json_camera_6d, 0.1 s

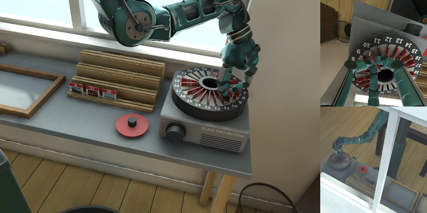R 196 -47 745, -10 78 62, -88 -35 30, 0, tips 0 -6 151, 9 5 152, -6 3 151. Base. Camera 591, 7 -77 -63
{"arm": {"position": [0.196, -0.047, 0.745], "rotation": [-0.457, 0.522, -0.720, -0.884, -0.355, 0.303], "gripper": 0.000, "thumb": [0.000, -0.006, 0.151], "index": [0.009, 0.005, 0.152], "middle": [-0.006, 0.003, 0.151]}, "base": [0.000, 0.000, 0.000]}

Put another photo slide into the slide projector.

{"arm": {"position": [0.196, -0.047, 0.745], "rotation": [-0.456, 0.522, -0.720, -0.884, -0.355, 0.303], "gripper": 0.000, "thumb": [0.000, -0.006, 0.151], "index": [0.009, 0.005, 0.152], "middle": [-0.006, 0.003, 0.151]}, "base": [0.000, 0.000, 0.000]}
